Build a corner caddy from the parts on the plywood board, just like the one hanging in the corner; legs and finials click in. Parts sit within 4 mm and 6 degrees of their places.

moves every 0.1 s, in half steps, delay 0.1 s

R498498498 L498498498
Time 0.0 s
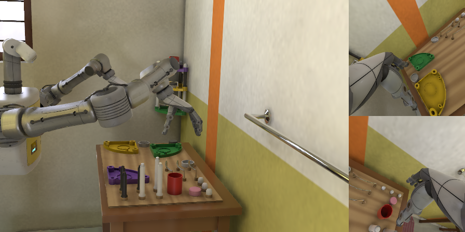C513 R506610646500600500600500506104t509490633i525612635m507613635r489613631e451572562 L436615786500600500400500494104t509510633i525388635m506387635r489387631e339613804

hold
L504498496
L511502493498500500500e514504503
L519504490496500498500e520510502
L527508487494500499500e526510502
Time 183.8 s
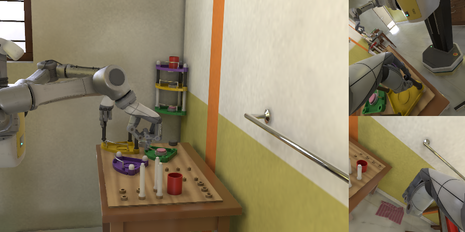C513 R478603570500600500598500519000t522548587i519551634m506547580r489543572e374567524 L414641785500600498508502600002t517461634i521434636m507452568r489454560e335581821

L498498500t507487496i498515495
Lt507487496
Lt507485495
Lt507485495
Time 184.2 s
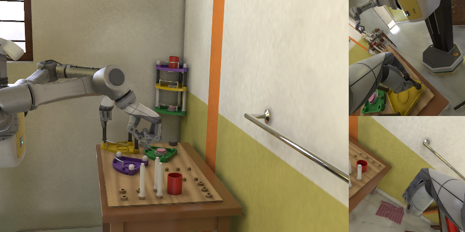C513 R478603570500600500598499519000t522548587i519551634m506547580r489543572e374567524 L414641785499600498507502600004t516462634i517434636m507451567r489454560e335581821

Lt507485495
Lt507485495
Lt507485495i502517494
L498498498t507484495
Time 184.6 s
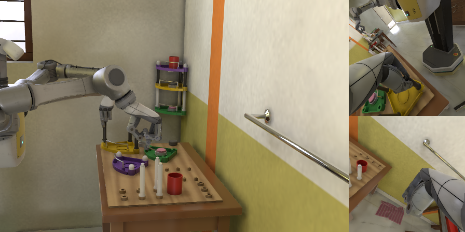C513 R478603570500600500598499519000t522548587i519551634m506547580r489543572e374567524 L414641785499600498507502600003t517462634i517433636m507451567r489454560e335581821

L500500496t507483495i503518494
Lt507482494
Lt507482493i503519493
L498498500t507482493
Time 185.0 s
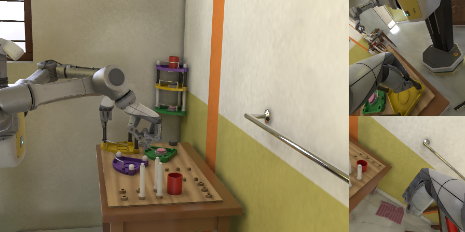C513 R478603570500600500598499519000t522548587i519551634m506547580r489543572e374567524 L415641785499600498507502600003t517462634i517434636m507451567r489454560e335581821

Lt507482494
L496500500t507480493i504521492
L496504502t507479492i504522491
L496506502t507478492i504523491
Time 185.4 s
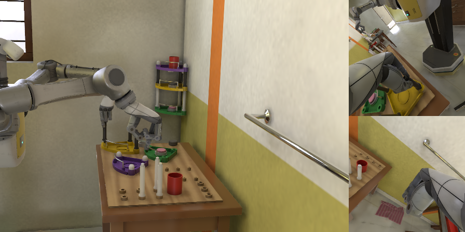C513 R478603570500600500598499519000t522548587i519551634m506547580r489543572e374567524 L414641785500600498507502600003t517462634i517434636m507451567r489454560e335581821

L498506500t507477491
L498506500t507475490i504525490
L498506500t507475490
L498504500t507474490i505526490
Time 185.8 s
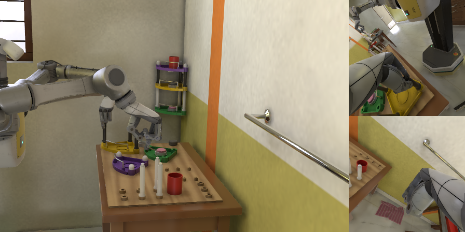C513 R478603570500600500598499519000t522548587i519551634m506547580r489543572e374567524 L414643785500600498507502600003t517462634i517434636m507451567r489454560e335582821

Lt507474489i505526489
L498500500t507474489i505527489
Lt507475490i505526489
Lt507475490
Lt507476490
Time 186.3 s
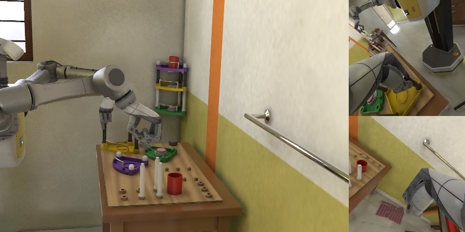C513 R478603570500600500598499519000t522548587i519551634m506547580r489543572e374567524 L414644785500600498507502600003t517461634i517434636m507451567r489454560e335582821

Lt507476491i505525490
Lt507476491
Lt506477491i501526489
Lt502479491i495522490
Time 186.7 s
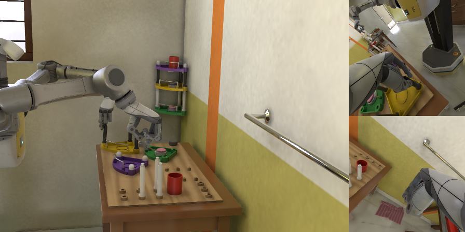C513 R478603570500600500598499519000t522548587i519551634m506547580r489543572e374567524 L414644785499600498507502600000t518452632i525444633m507451567r489454560e335582821

Lt501487494i495512494
L498496498t498509503i493493503m499502513r500503511
L498490498t499503501i497497501
L500490496t499506502i499495502
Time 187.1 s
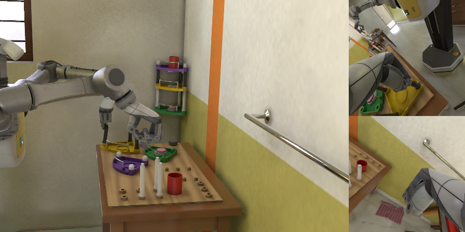C513 R478603570500600500598499519000t522548587i519551634m506547580r489543572e374567524 L414643785499600498507502600000t517457633i518441634m507453575r489456566e335582821

L501492494i499497501
L501496494i499497501
hold
hold
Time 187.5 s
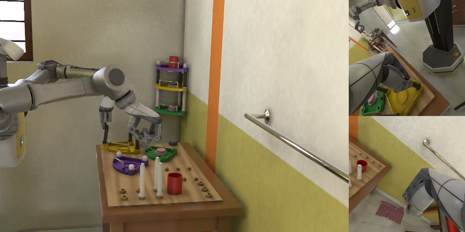C513 R478603570500600500598499519000t522548587i519551634m506547580r489543572e374567524 L414642784499600498507502600000t517460634i517438635m506453580r489457571e335582821

L500500500
hold
Li499499501
Lt500502500i499497501
Lt499505500i498493500
Lt499508500i498489500
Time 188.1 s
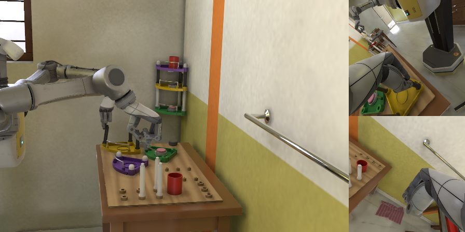C513 R478603570500600500598499519000t522548587i519551634m506547580r489543572e374567524 L415642784499600498507502600000t517462634i517437636m506453580r489457571e336582821

Lt498510500i498484499
Lt499510500i499485499
Li500494500
Li501501500
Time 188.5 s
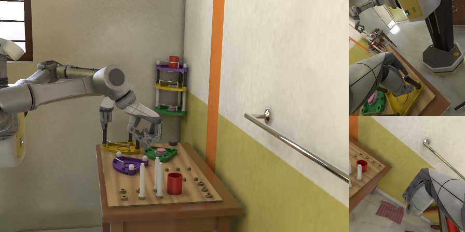C513 R478603569500600500598500519000t522548587i519551634m506547580r489543572e374567524 L415643784499600498507502600021t515473634i516420635m506453580r489457571e336582821

hold
Li500503500
hold
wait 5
L502500498500500504500
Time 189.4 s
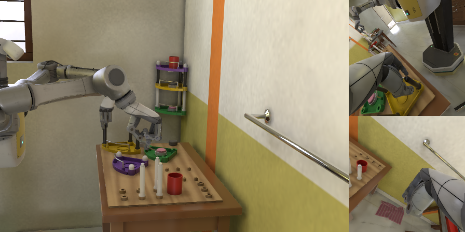C513 R478603570500600500598499519000t522548587i519551634m506547580r489543572e374567524 L415643784500600498507502600021t514475634i516423636m506453580r489457571e336582821

L506502497499500508500
L512504497499500510500
L512506497499500512500
L510504497499500510500
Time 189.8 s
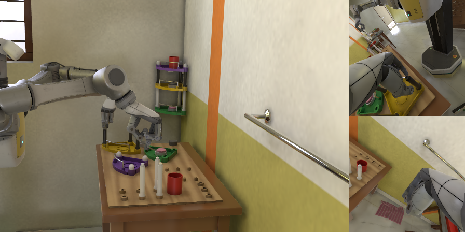C513 R478603570500600500598499519000t522548587i519551634m506547580r489543572e374567524 L416643784494600497506503600021t514475634i516423636m506453580r489457571e339584821

L506502497499500508500
L502500498
L500500498
hold
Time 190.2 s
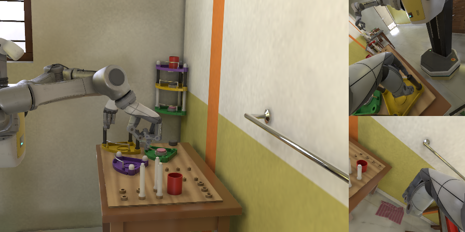C513 R478603570500600500598499519000t522548587i519551634m506547580r489543572e374567524 L418644783489599497506504600021t514475634i516423636m506453580r489457571e344586821

hold
L490500499501500490500t501497500i500503500
L482500500502500484500t501493500i500507500
L480498500502500484500t501491500i500510500
L488498499501500488500t502490500i501511500
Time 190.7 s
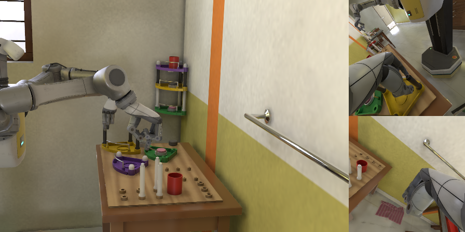C513 R478603570500600500598500519000t522548587i519551634m506547580r489543572e374567524 L416644783494600498506503600017t515472634i517426636m506453580r489457571e340584822

Lt500498499i500504499
L498500500t501487496i502514495m500500498r500500498
Lt502476491i504524490m500500496r500500497
Lt504467486i506530486r500500497
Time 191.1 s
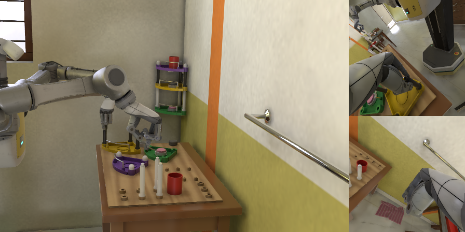C513 R478603569500600500598500519000t522548587i519551634m506547580r489543572e374567524 L415644783500600498507502600005t516465634i517435635m506453580r489457571e336583822

Lt503468486m500500497r500500497
Lt503469486m500500497r500500497
Lt503469486m500500497r500500497
Lt503470487m500500497r500499497
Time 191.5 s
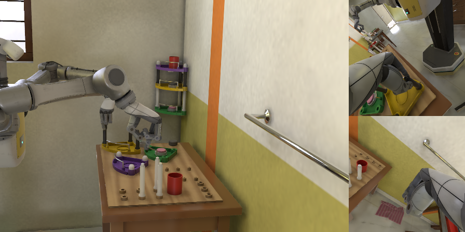C513 R478603569500600500598499519000t522548587i519551634m506547580r489543572e374567524 L415644783500600498507502600003t516463633i517436635m507452575r489457566e336583822

Lt503470487m500500497r500499497
Lt503470487m500500497r500499497
Lt503470487m500500497
L498500500t503470487m500500497r500499498
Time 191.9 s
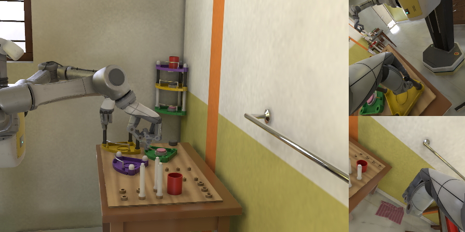C513 R478603570500600500598499519000t522548587i519551634m506547580r489543572e374567524 L415644783500600498507502600003t516463633i517436635m507452571r489456562e336583822

L498502500t503470487m500499497
L498508500t503470487r500498499
L498514500t503470487
L498520500t503470487
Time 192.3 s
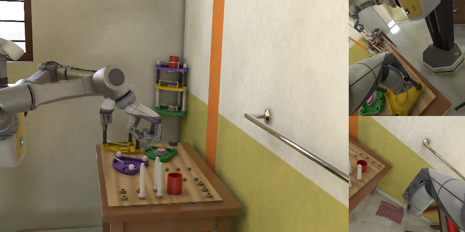C513 R478603569500600500598499519000t522548587i519551634m506547580r489543572e374567524 L415645783500600498507502600003t516463633i517436635m507451568r489454560e336583822

L498524500t503470487
L498524500500500500500t503470487
Lt503470487
Lt503470487
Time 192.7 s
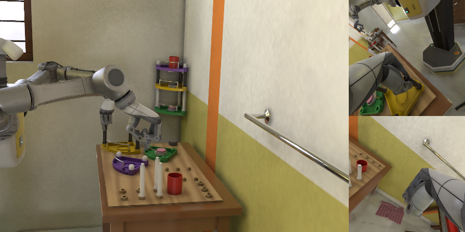C513 R477603569501600501598499519000t522548587i519551634m506547580r489543572e374567524 L415645783500600498506502600003t516463633i517436634m507451567r489453560e336583822

Lt503470487
Lt503470487
Rt499501508i498509503 Lt503470487
Rt496494529i497524505 Lt503470487
Rt491470545i497546503 Lt503470487
Rt488445535i499544499 Lt503470487
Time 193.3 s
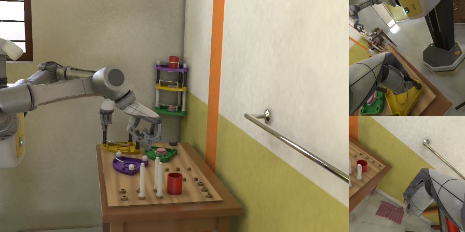C513 R477603569500600501598499519000t521548599i517562637m506547580r489543572e374567524 L415645783501600498506501600003t516463633i517436634m507451567r489453560e336583822

Rt491451515 Lt503470487
Rt496475501i501517496 Lt503470487
Rt499491498 Lt503470487
Lt503470487
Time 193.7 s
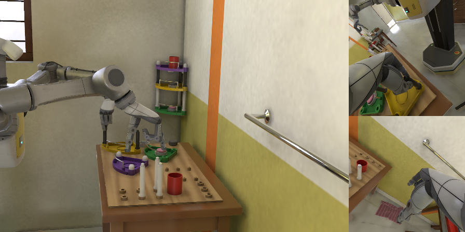C513 R477603569501600501598499519068t509493634i516607636m507547580r489543572e374567524 L415645783501600498506501600003t516463633i517436634m507451567r489453560e336583822

R498496504t500499500i499500500 L496520502t502477491i504523490
R499488508500498500500t501505500i500496500 L496510502t500492498i501508498
R500480516500494500500t501508500i499492500 L496502502t500501500i500499500
R502480542500488500500t502510501i500491500 L496500500
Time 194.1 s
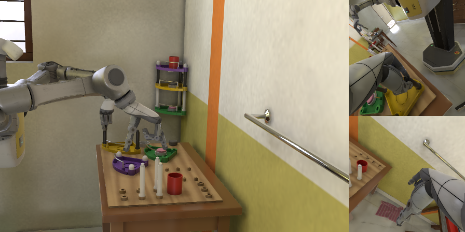C513 R477602570500600501598499520070t509491633i516608636m507547580r489543572e375567524 L415645783500600498507502600004t516464633i517436635m507451567r489453560e336583822

R505486570500480500500t501506499i500491500
R507496596500468498500t501505499i500490500 L498500500t500501500i500500499
R506502610500458498500t501507500i500490500 Lt500502500i500498500
R507506616500452500500t501509500i500490500 Lt499507500i500493500m500501503r500501503
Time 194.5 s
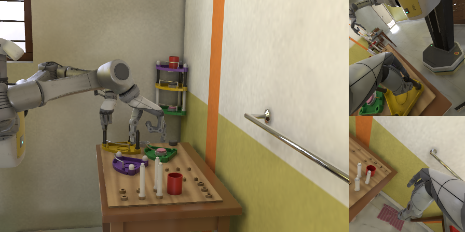C513 R479600582501600500594499534052t511502634i516595636m507547580r489543572e381566526 L415645783500600498507502600007t516465633i517434635m507451567r489453560e336583822

R509506616500448500500t502510500i500490500 L498498500i500492501m500501505r500503506
R509506616502444500500t502510500i500489500e576494539 L498486500t499505501i499495501m500501508r500503507
R507508616502440500500t502510500i500495500e577494545 L498470500m500501508r500502507
R507512614502440498500t501509500i500495500 L498446500500498500500m500502505
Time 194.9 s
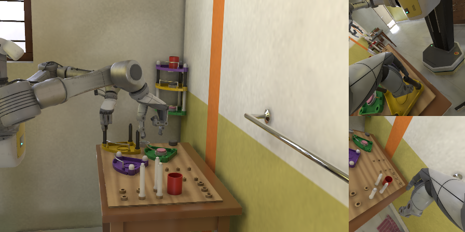C513 R481601607501600500576500565034t513514634i516581636m507547580r489543572e396565533 L415644783500600498507502600017t515472634i517426635m507453573r489456566e336583822

R509520612502442500500t501508500 L504428504500492500500m500500503r500500503
R508530610502444500500t500503499i501490498m500500499r500500499 L526412518500478500500m500499502
R508544604502446500500t500498500i500499500m501500500 L550412535500466500500m500499502
R509566590502450500500t500500501m500500501e574532559 L573430551500454500500e536492495
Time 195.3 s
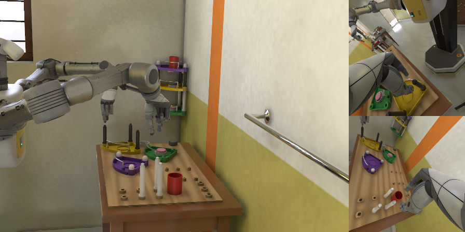C513 R483605630501600500542499591021t514524634i517575635m507547580r489543571e413566544 L417631785500600498499502600018t515473634i516425636m507454578r489457571e335579821

R507582572502456500500t500507499i500496499m500500499e561540550 L590452562500446500500
R502586546502466500500t502519496i502483495m500500497r500500497e546542536 L599468569502440500500
R500578522502478500500t500501500i499502500m499500500r500500501 L601480571502438500500
R499558506502488498500t499494501i499509502m500500502 L601484571504436500500
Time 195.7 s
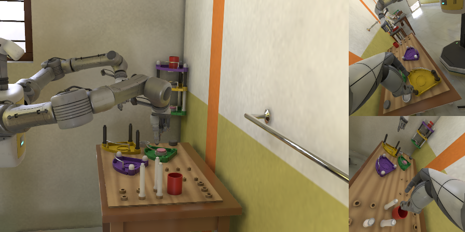C513 R484621646500600501512499599010t515531633i517568633m507547579r489543570e425573555 L435619797500600498464502593018t515473634i516425636m507453580r489457571e343579820

R498538500m500500502r500500502 L601486571504438498500
R498518498 L603488571504442498500
L601488569504448498500
L588492560504458498500
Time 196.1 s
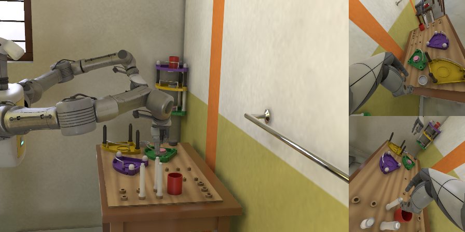C513 R484630647501600502506498600020t514525634i517576635m507547580r489543571e427578555 L456616813499600498428501569018t515473634i516425636m507453580r489457571e356581818

R498498496 L571498550504468498500
L547506532504480498500
L528512517504488498500
L511510507
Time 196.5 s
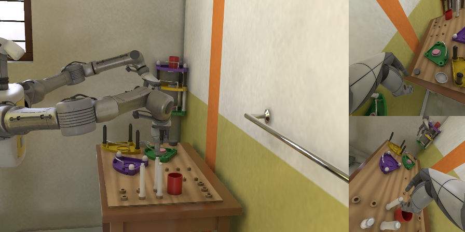C513 R484630647501600502506498600021t514525634i517577635m507547580r489543571e427578555 L472616823500600499414500550018t515473634i516425636m507453580r489457571e370583813

hold
L498500498
hold
hold
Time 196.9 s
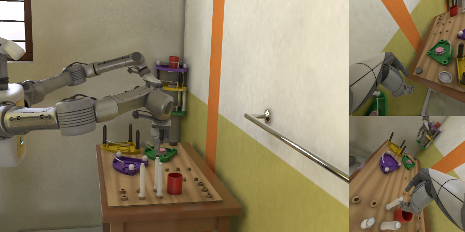C513 R484630647501600502506498600021t514525634i517577635m507547580r489543571e427578555 L473617825500600500412500548018t515473634i516425636m507453580r489457571e371583812

hold
R498500496
hold
R500500496
hold
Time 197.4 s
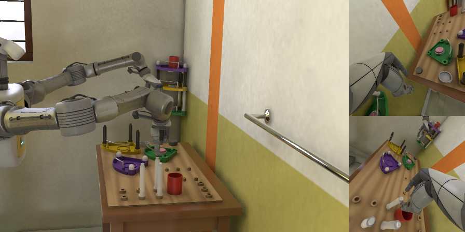C513 R484630647501600502506498600021t514525634i517577635m507547580r489543571e427578555 L473617825500600500412500548018t515473634i516425636m507453580r489457571e371583812

hold
hold
R498520498t501503500i500497500
R498542498t501506500i500493500
R500548498t501509501i500490500
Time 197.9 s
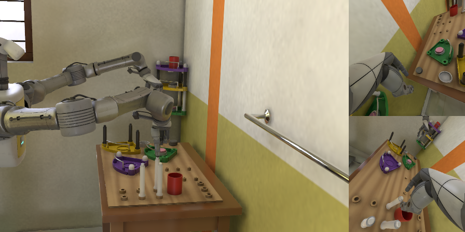C513 R485632647501600502506498600020t514526634i517576635m507547580r489543571e427579555 L473617825500600500412500548018t515473634i516425636m507453580r489457571e371583812

R500536500t501510501i500489500
R498522500500502502500t501509500i500495500
R498510498t501504500i501495500e505502506
R498502498500500500500t501511496i502487496m500500499r500500499e503498506 Le508494495
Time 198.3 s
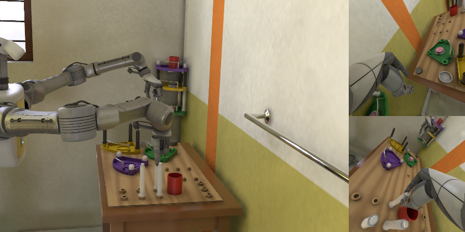C513 R485640647500600502507498600005t516535635i517566636m507547580r489543571e428583555 L473618824500600500412500548018t515473634i516425636m507453580r489457571e371583812

Rt502522491i504476490m500500496r500500497
R498500498t503527489i505473488r500500497
Rt503525490i505476489m500500496r500500497 L498496496
Rt502524491i504477490m500500497r500500497
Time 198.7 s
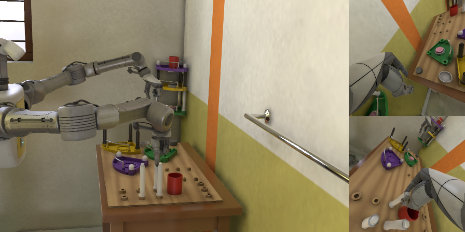C513 R485640647500600502507498600003t516536634i517563635m507547577r489543569e428582555 L473618825500600500412500548018t515473634i516425636m507453580r489457571e371582812

Rt501517494i503484494m500500497r500500497
R498496498t501513496i502488496m500500497r500501497
R498494498t501513496m500500497r500501497
R498492498t501513496i502488496m500500497r500501497 L498498498
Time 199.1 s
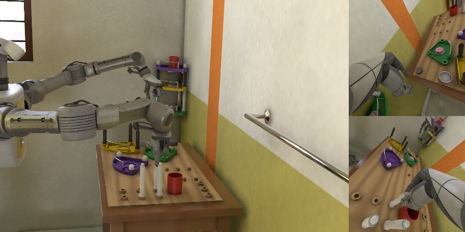C513 R485640647500600502507498600004t516536634i517564635m507547573r489544565e428582555 L473617824500600500412500548018t515473634i516425636m507453580r489457571e371582812

R498490498t501513496m500500497r500501497
R498488498t501513496m500500497
R498486500t501513496m500501497r500501498
R498484500t501514496r500501499
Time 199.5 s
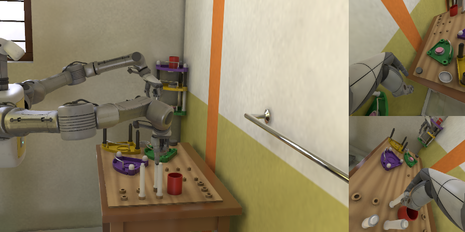C513 R485639647500600502507498600004t516536634i517564635m507547570r489545561e428581555 L473617824500600500412500548018t515473634i516425636m507453580r489457571e371582812

R500480500t501514496r500501499
R500472500t501514496
R499460506t501514495i502487495
R499444532t501514496
